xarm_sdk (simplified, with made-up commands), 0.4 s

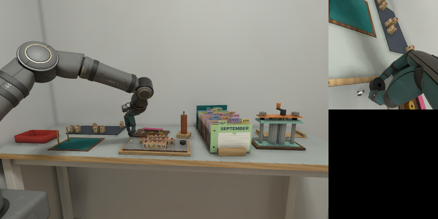R 489 -230 63, 1 0 -100, 72 69 0, 11, tips 13 23 104, 12 56 105, 5 37 54. Base. Camera -205 -463 292, 97 13 -18, 12 -99 -2
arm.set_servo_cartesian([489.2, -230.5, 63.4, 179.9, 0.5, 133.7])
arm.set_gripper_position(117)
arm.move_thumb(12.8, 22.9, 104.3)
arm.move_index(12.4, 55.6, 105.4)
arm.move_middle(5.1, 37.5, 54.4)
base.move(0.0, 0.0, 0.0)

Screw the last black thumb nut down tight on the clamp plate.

arm.set_servo_cartesian([479.1, -232.3, 51.8, 179.6, 0.1, 133.7])
arm.set_gripper_position(0)
arm.move_thumb(13.4, 28.3, 102.8)
arm.move_index(13.8, 50.1, 103.7)
arm.move_middle(5.1, 37.5, 54.3)
base.move(0.0, 0.1, 0.0)
